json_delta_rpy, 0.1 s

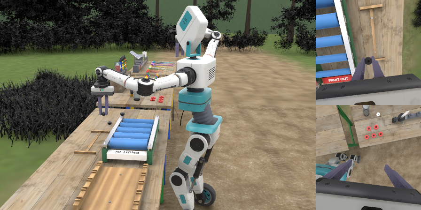R 309 -403 427, 0 0 -100, 0 -100 0, 128. L 471 500 159, 1 0 -100, 94 35 0, 25. Base. Camera -497 1870 721, 39 -87 -29, -91 -41 1

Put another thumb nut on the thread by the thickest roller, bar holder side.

{"left": {"position": {"x": -13.2, "y": 19.0, "z": 0.2}, "rotation": {"roll": -0.1, "pitch": -0.2, "yaw": 5.2}, "grip": 0.00}}
